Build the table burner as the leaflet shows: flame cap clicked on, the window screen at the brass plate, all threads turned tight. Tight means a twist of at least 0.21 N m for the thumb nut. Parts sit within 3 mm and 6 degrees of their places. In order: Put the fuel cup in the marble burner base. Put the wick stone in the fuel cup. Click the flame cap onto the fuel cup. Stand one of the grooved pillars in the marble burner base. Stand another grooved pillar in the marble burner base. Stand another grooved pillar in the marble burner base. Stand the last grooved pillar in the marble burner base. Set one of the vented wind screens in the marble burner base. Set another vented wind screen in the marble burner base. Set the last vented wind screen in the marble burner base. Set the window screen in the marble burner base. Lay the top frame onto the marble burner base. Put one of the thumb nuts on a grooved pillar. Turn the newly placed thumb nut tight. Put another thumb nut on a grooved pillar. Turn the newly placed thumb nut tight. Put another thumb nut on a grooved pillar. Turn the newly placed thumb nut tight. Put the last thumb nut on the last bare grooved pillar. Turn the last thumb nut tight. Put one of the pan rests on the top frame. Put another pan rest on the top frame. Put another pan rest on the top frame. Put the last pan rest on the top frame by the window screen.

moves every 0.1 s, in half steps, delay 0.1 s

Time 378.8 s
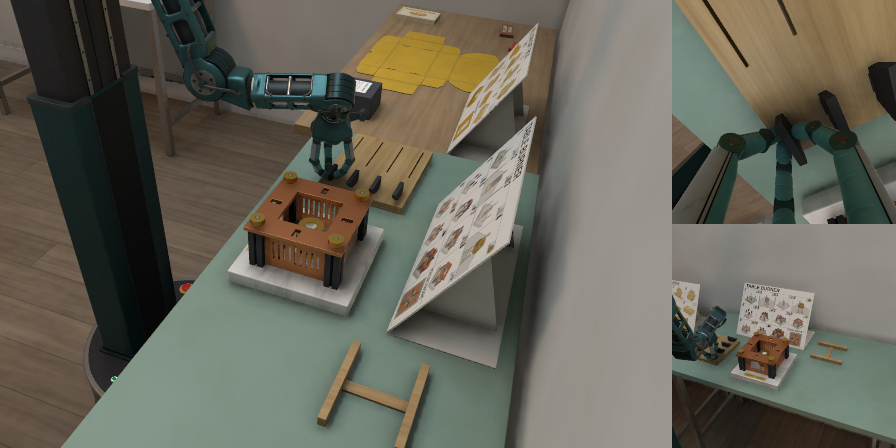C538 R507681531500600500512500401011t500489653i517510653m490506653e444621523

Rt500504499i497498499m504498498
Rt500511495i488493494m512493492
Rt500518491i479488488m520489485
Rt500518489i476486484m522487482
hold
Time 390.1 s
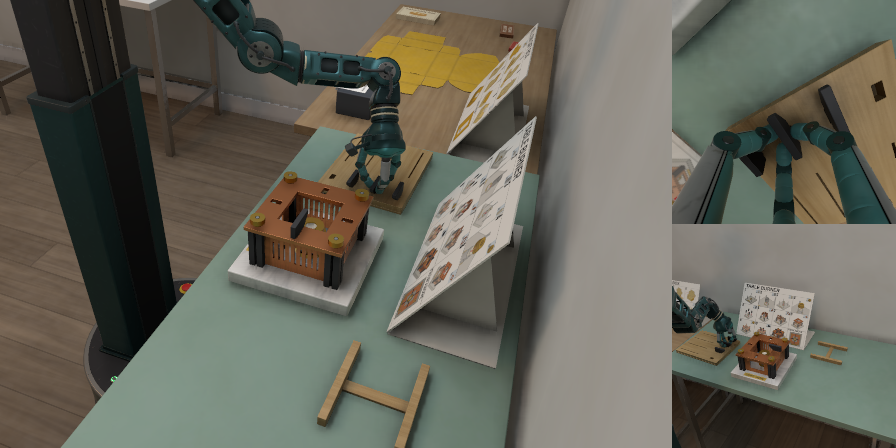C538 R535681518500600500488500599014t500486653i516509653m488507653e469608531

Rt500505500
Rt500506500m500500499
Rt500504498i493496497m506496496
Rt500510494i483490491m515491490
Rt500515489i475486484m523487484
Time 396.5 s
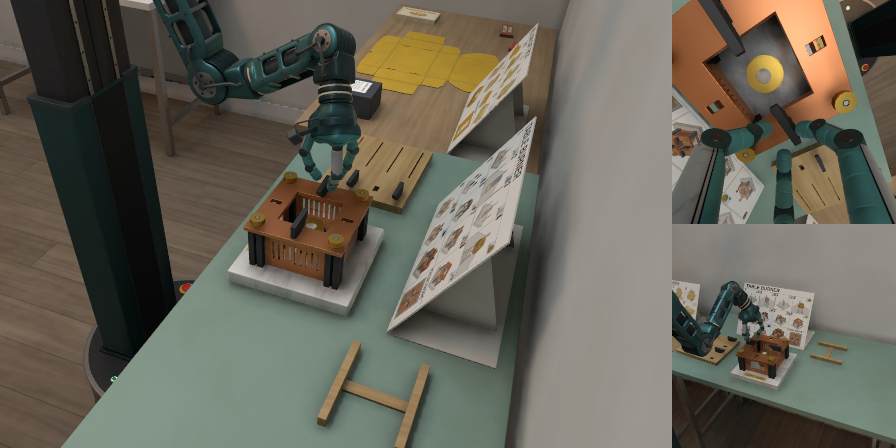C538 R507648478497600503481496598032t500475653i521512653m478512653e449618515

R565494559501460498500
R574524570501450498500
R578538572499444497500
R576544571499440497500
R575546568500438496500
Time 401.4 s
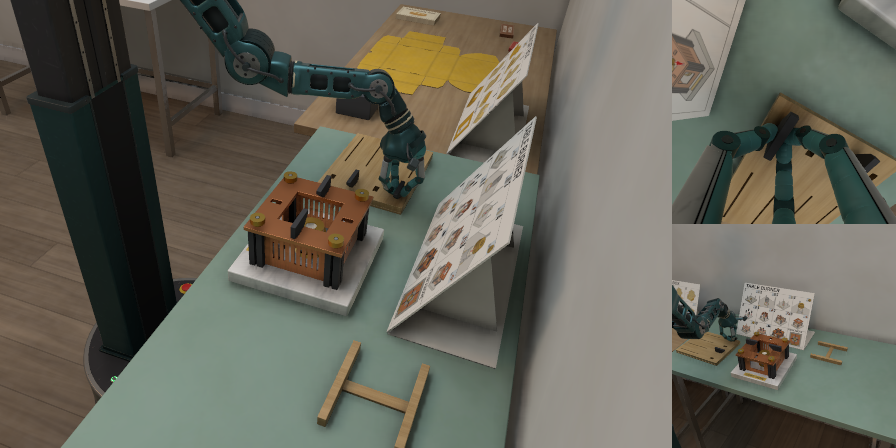C538 R546680514500600500408500539005t500483653i507504650m493504650e464611524

R500460500t500524487i488487489m513487489
R500458500i488486489m513487489
R500464500i488486489m513486489
R500478500i489486490m512486490
Rt500524486i489486490m512486489
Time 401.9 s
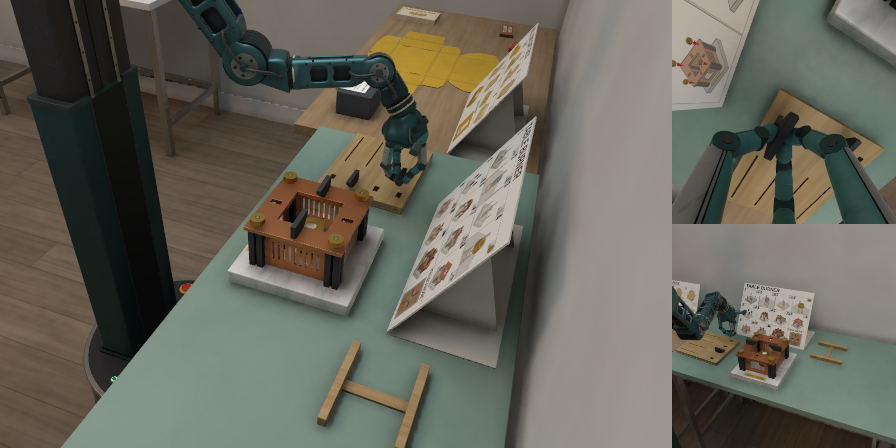C538 R545671514500600500408500539005t500483653i507504650m493504650e463612524

Ri489486490m512486489
Ri490486490m511486489
R499496497i490485491m511486490
R493476489500508500500i490485491m511486490
R485456474500520500500i491485491m511485490
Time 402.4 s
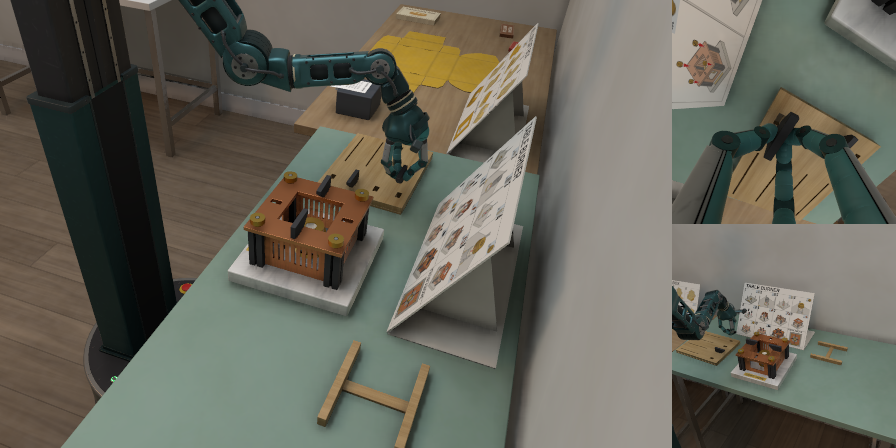C538 R545669514500600500408500540005t500483653i507504650m493504650e463612524

R471446449499536502500t500525486i491485491m510485490
R458446427499550502500i492485491m510485490
R451446413498562503500i492485492m510485491
R447448411498572503500i492485492m509485491
R450450410498580503500i493485492m509485491
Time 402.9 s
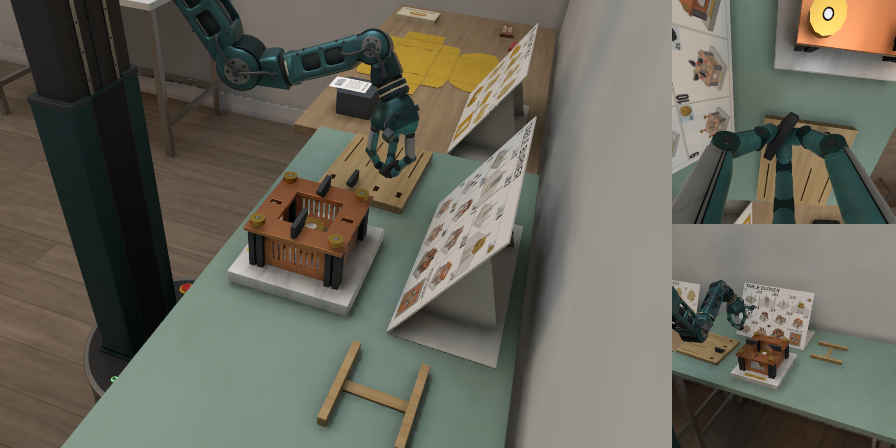C538 R536655497499600499433500574005t500483653i507504650m493504650e461613521

R450450410498582503500t500525485i493485492m509485491
R450450410496582502500i493485492m509485491
R448454406495580504500i493485492m508484491
R446466405495574504500i493485492m508484491
R448484406496564502500i493485492m508484491
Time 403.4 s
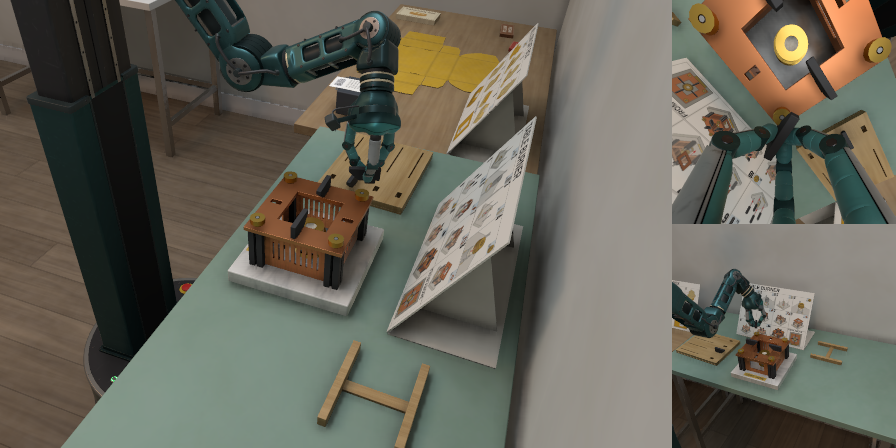C538 R522642472497600499501501600005t500483653i507504650m493504650e465609512

R458516427498550503500i494485492m508484491
R471544452498534503500i494485492m508484491
R486548477498518503500i494485493m508484491
R497538493497506501500i494485493m507484491
R500520500t500526485i494485493m507484491
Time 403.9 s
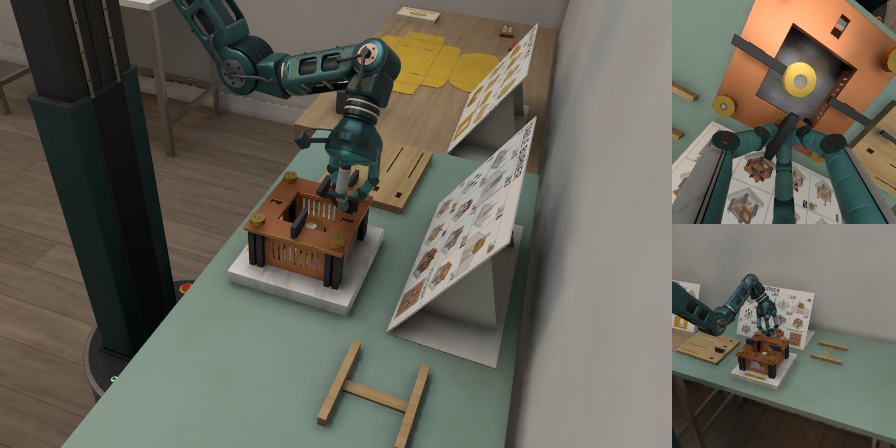C538 R514649458495600499534503594005t500483653i507504650m493504650e465607504

R499506502500500500500i494485493m507484491
Ri494485493m507484492
Ri494485493m507484492
Ri494485493m507484492
R500504500498500499500i494485493m507484492
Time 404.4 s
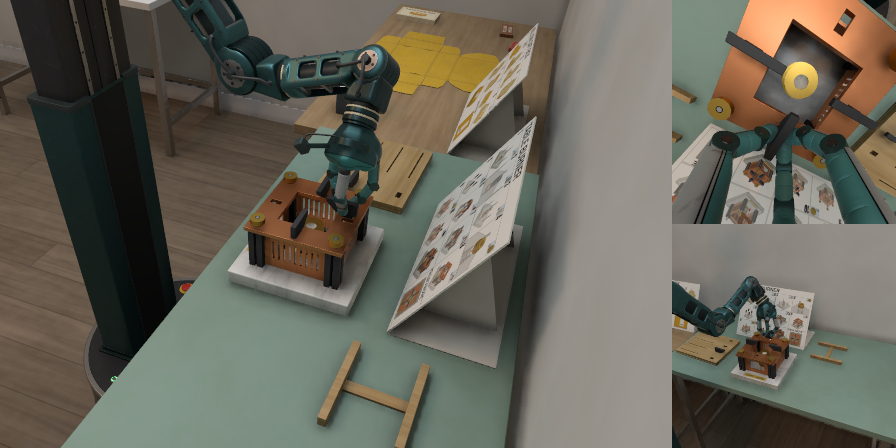C538 R514651458495600499534503594005t500483653i507504650m493504650e465607504

R500508500499500497500i494485493m507484492
R499510502499500497500i494486493m507484492
R500510500t500526484i494486493m507484492
R500512500i494486493m507484492
R500512500i494486493m507484492
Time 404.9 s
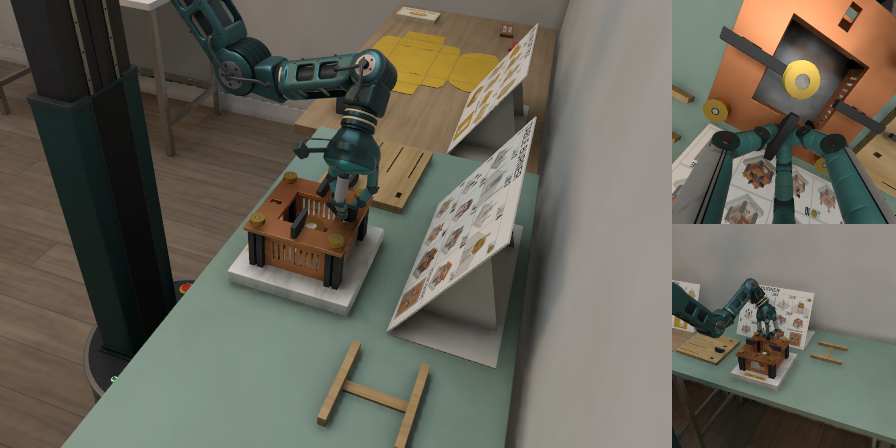C538 R514654458496600498534503594005t500483653i507504650m493504650e464608504

R500510500i494486493m507484492
Ri494486493m507484492
Ri494486493m507484492
Ri494486493m507484492
Ri494486493m507484492
Rt500515493i495494497m505493496
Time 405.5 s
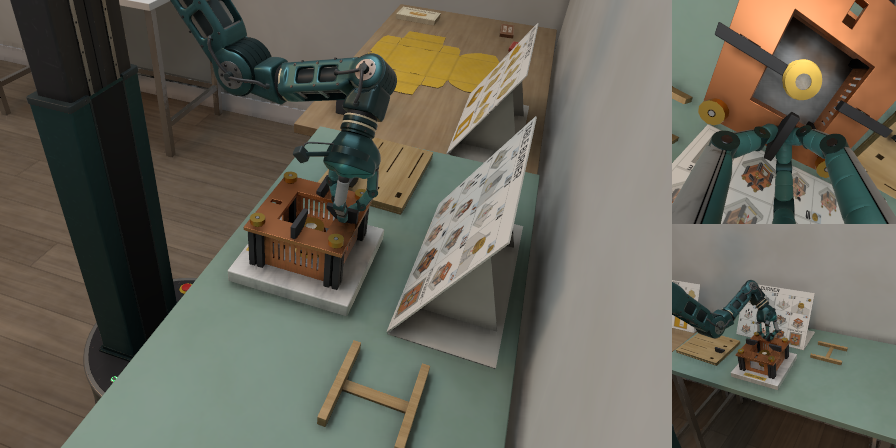C538 R514655458496600498534503594005t500483653i507504650m493504650e464608504

Rt500501500i500499500m500499500
Rt500499500i501500500m499500500
Rt500499500i501501500m498501500
Rt500499499i502501500m498501500
Rt500499499i503502500m497502500
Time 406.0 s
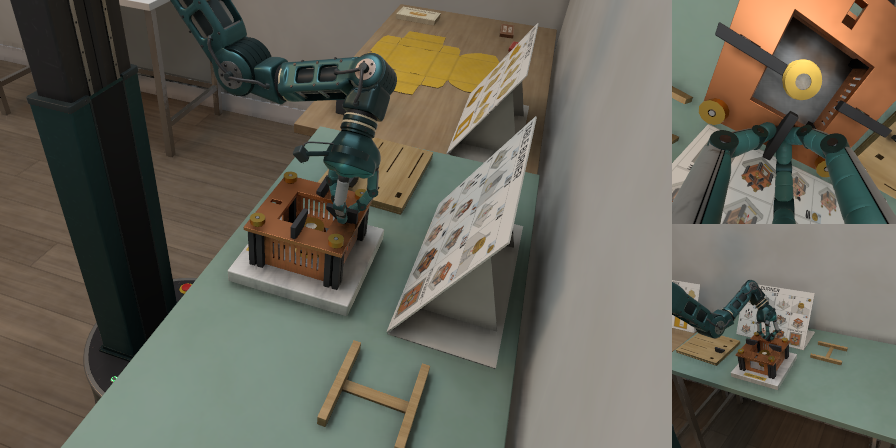C538 R514655458496600498534503594008t500481654i508505651m492505650e464608504

Rt500495499i509505501m492505501
Rt500495499i511507501m489506502
Rt500498500i509505502m492505502
Rt500501500i504502501
R500492500t500499500i504502501m496502501
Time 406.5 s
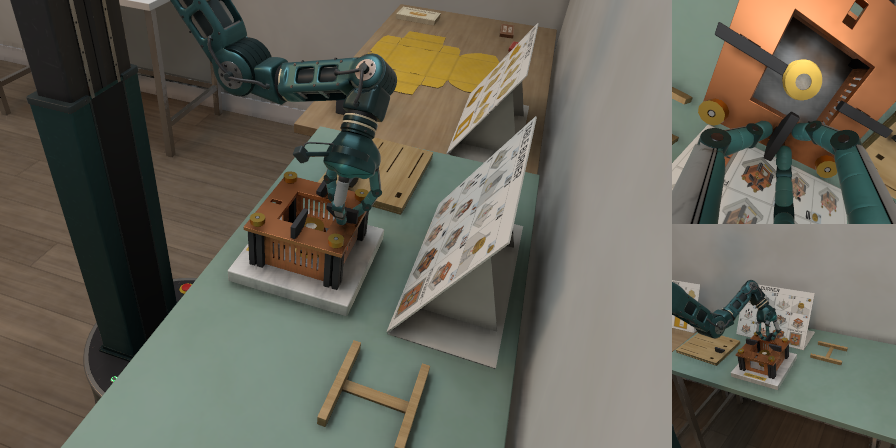C538 R514655458496600498534503594027t500476652i518510652m482510652e464608504

R500472500
R501452510500498500500
R504440531500494500500
R508450559501490498500
R512478587503486499500
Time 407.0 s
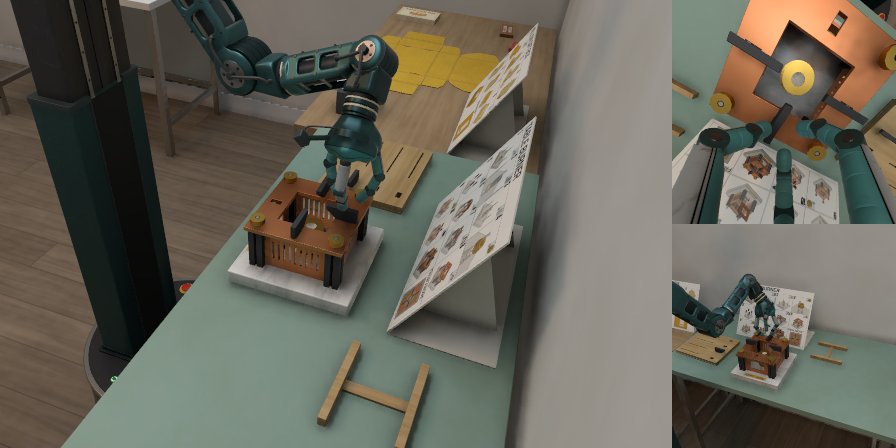C538 R514648460496600498533503594033t500475652i521512653m479512652e465608505

R515506606502482501500
R515520608502478501500
R516528607503476499500
R516532607504476498500
R515532606502476497500
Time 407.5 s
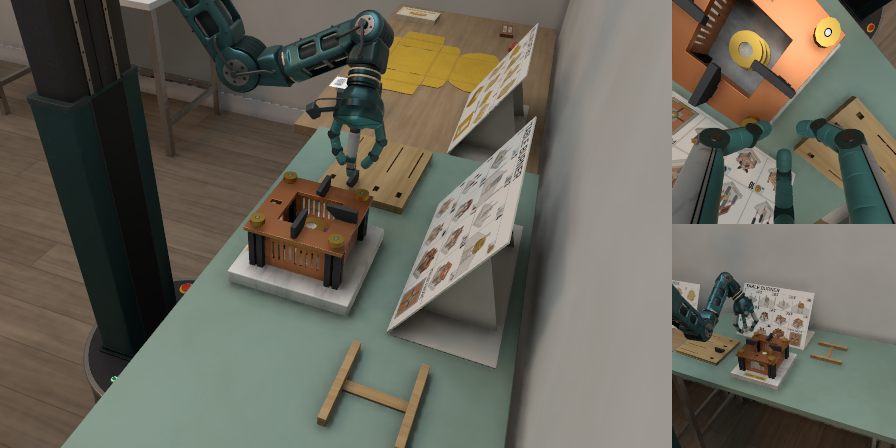C538 R518647488497600498516502599033t500475652i522512653m479512653e461613518

R515532606501476498500
R514538603503478499500
R514550598503480499500
R513560581503484499500
R507566556501488498500
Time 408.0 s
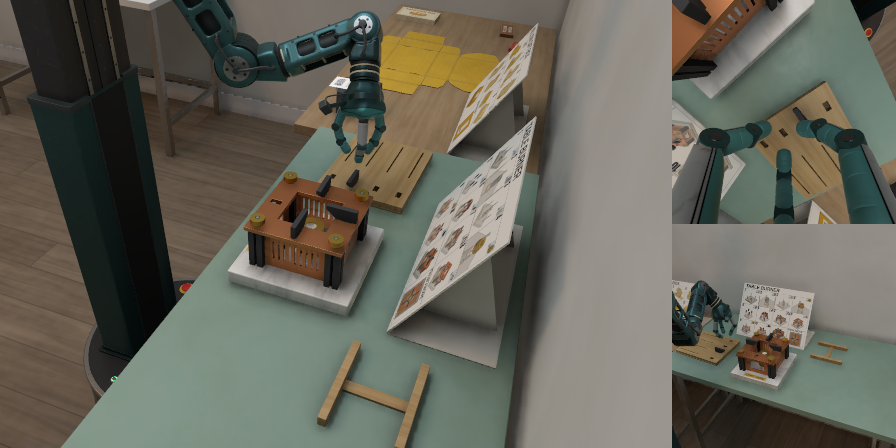C538 R522657515499600499494501600033t500475652i522512653m479512653e458615529

R504562531502492497500
R502548513
R501530503
hold
hold
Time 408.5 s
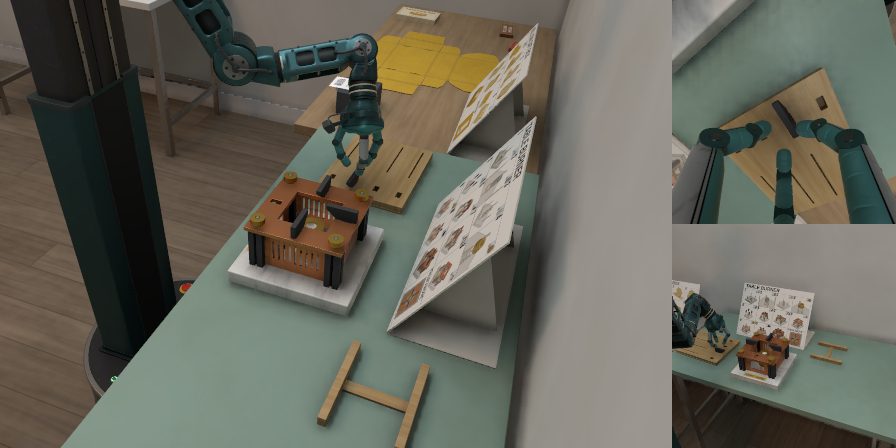C538 R523671524500600500488500599033t500475652i522512653m479512653e456616532

hold
hold
R499506497
R499514497
R498520499
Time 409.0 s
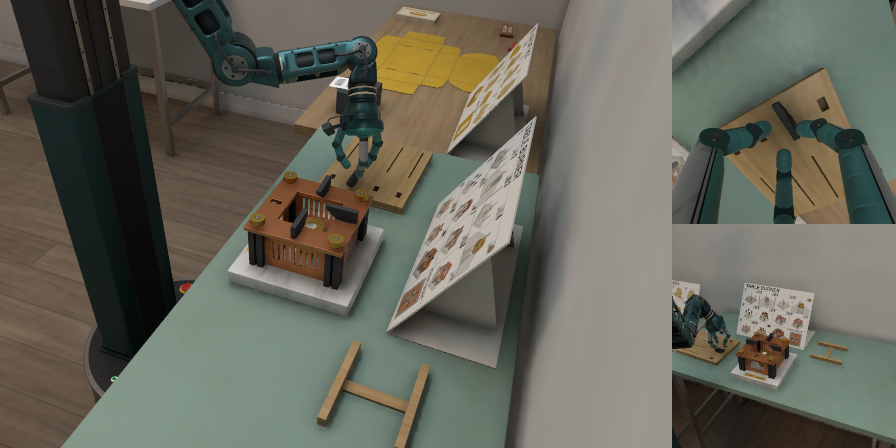C538 R523673524500600500488500599033t500475652i522512653m479512653e455616532

R500524500
R500526500
R500526500
R500522500
R500516500
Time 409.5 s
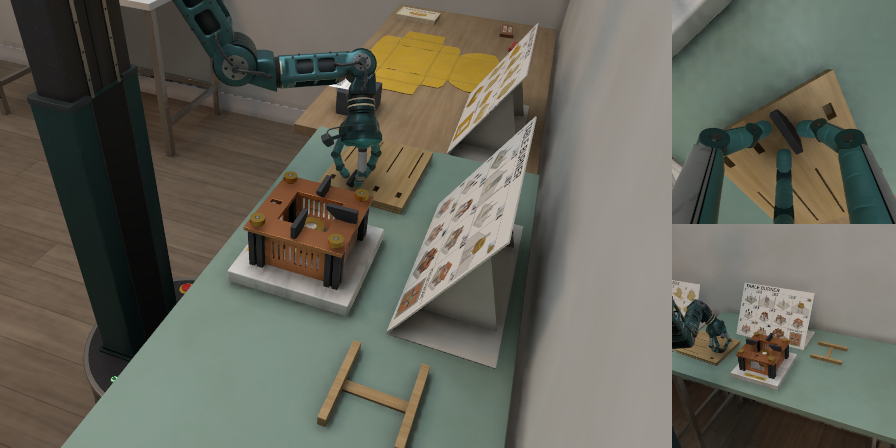C538 R523679524500600500488500599033t500475652i522512653m479512653e455616532

R500508500
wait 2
Rt500503500i497498500m503499500
Rt500505500i495497500m504497500
hold
Rt500505500i495497500m505497500
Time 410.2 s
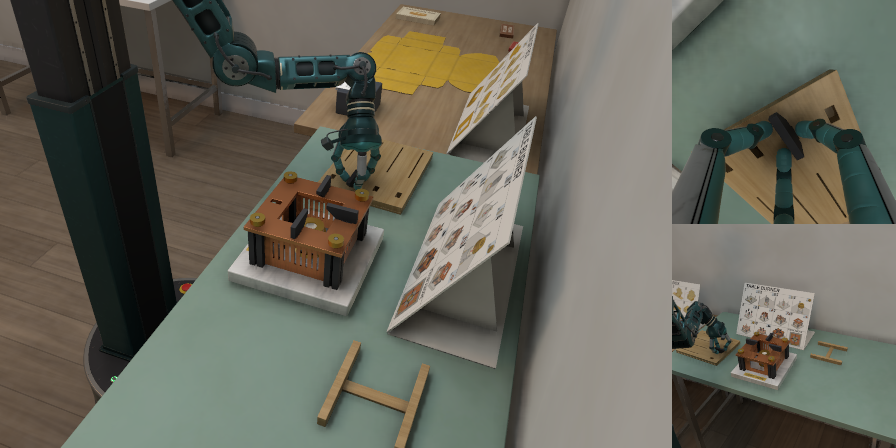C538 R523681524500600500488500599029t500477652i520511653m480511653e456616532

Rt500505500i495497500m505497500
Rt500505500i495497500m505497500
Rt500505500i500500499m505497500
Rt500505500m505497500
Rt500505500m505497500
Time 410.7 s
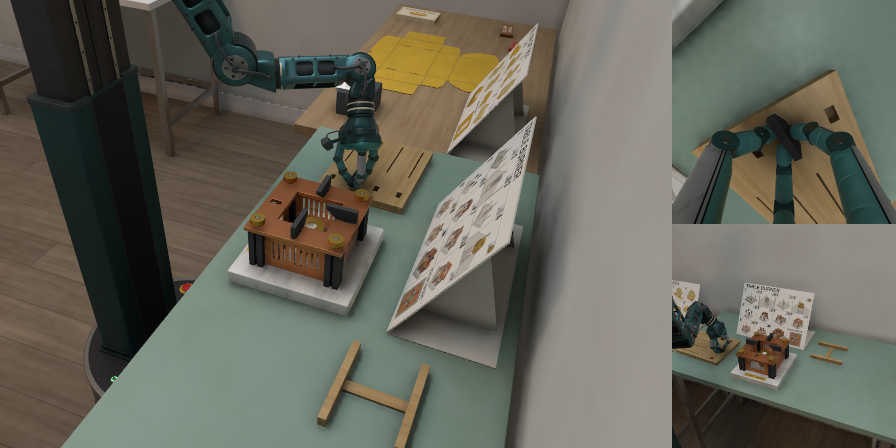C538 R523681524500600500488500599015t500484653i515509653m487508653e456616532

Rt500505500m505497500
Rt500505500m501500499
Rt500505500
Rt500506500
Rt500506496i491495496m510494495
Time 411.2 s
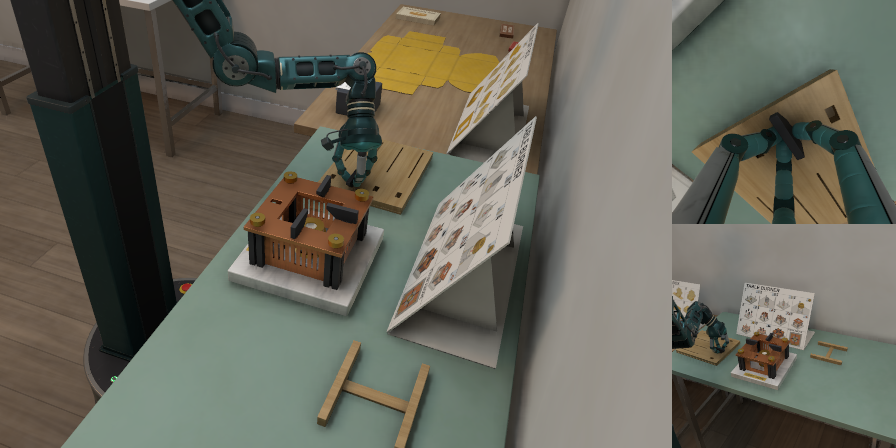C538 R523681524500600500488500599010t500491653i517510653m491505653e456616532

Rt500512492i482489490m519489489
Rt500517487i474485483m525486482
Rt500515490i479488487m520489486
Rt500511493i483491491m516491490
hold
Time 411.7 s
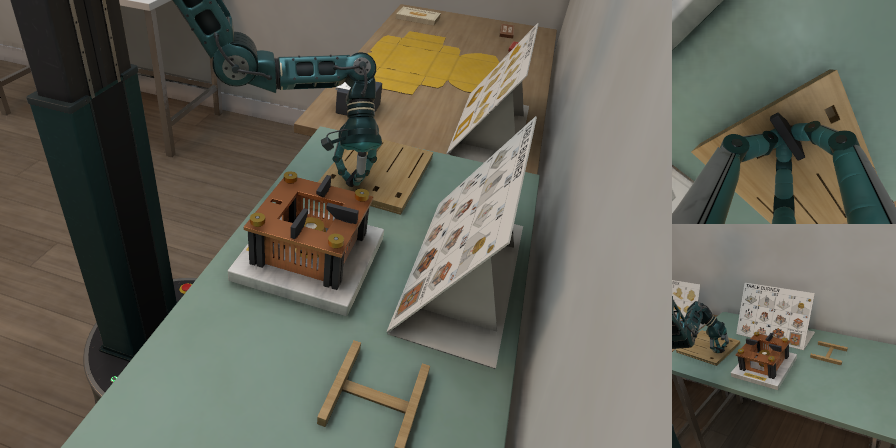C538 R523681524500600500488500599004t500494651i516509652m494503651e456616532

hold
hold
R500496500
R500492500
R500488500
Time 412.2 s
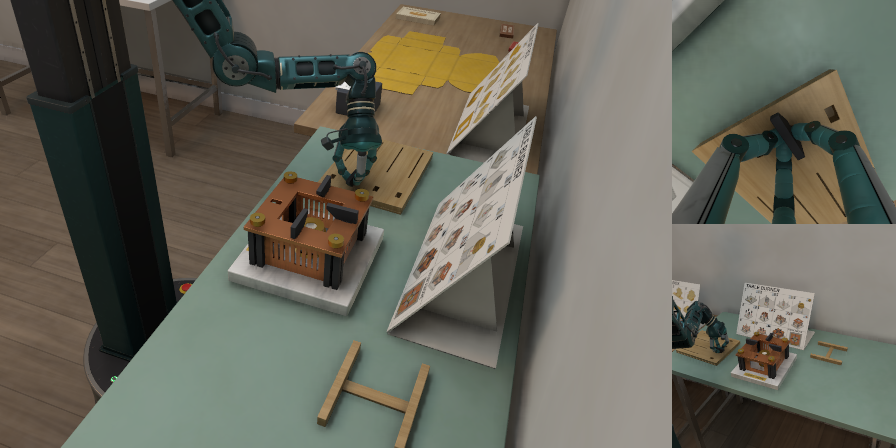C538 R523680524500600500488500599004t500493651i516509652m494503651e456616532

R500484500
R500470500
R500458500t500512493i482490490m517490489
R500458500t500514492i480489488m519489487
R500466500t500516490i478487486m521488484
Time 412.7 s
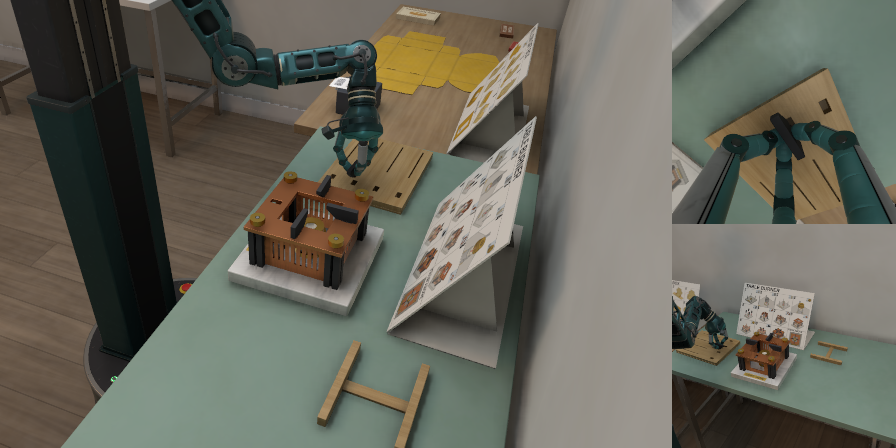C538 R523673524501600500488500599004t500493651i516509652m494503651e455616532

R500480500i477487485m522487483
hold
hold
Rt500517490
R498498499501502498500
R492496490507518493500
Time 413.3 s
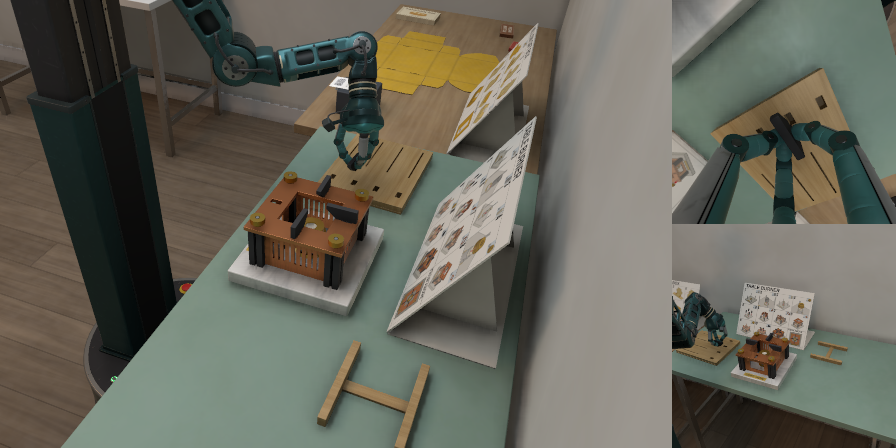C538 R523670524500600500488500599004t500494651i516509652m495503651e455616532

R483494482513538482500
R477488476518558471500
R473480471520572463500
R472476473521578459500
R474474477519580458500
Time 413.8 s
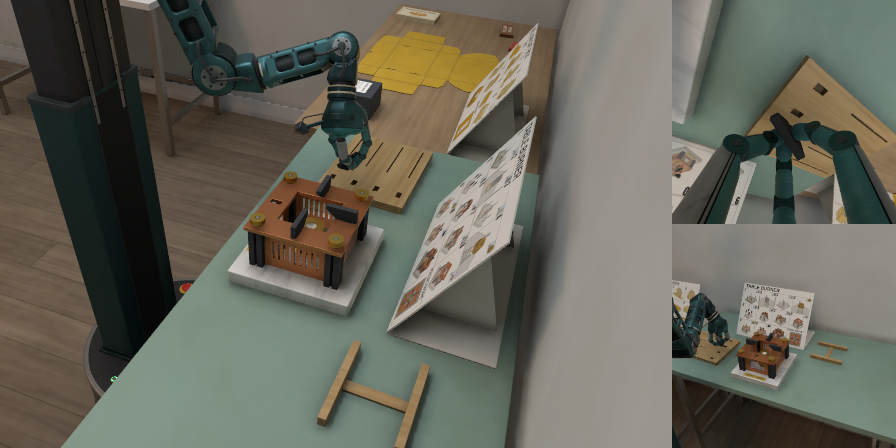C538 R519666518527596508533483593004t500494651i516509652m495503651e446620528

R480476478516580458500
R485478479518582459500
R487478480523580460500
R489476479527580460500
R491474480529580464500
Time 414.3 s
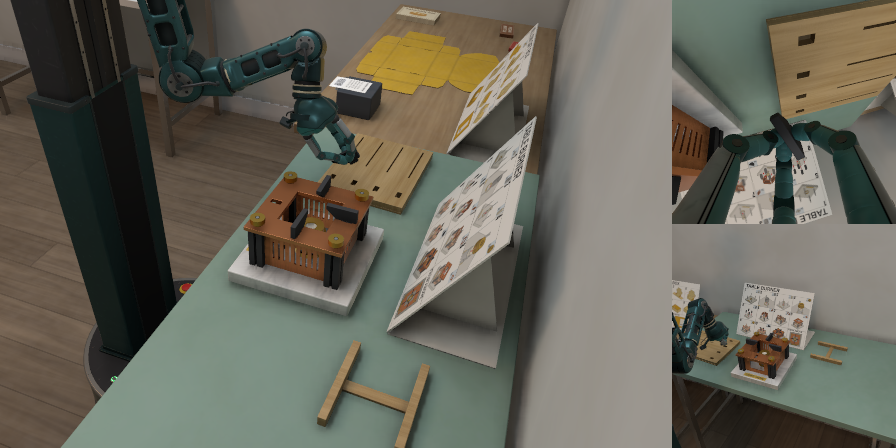C538 R515659512562578490573447543004t500494651i515509652m495503651e430624526

R491472480534578467500
R489470479538578469500
R490466478538580472500
R489462477542580474500
R488460474544578475500
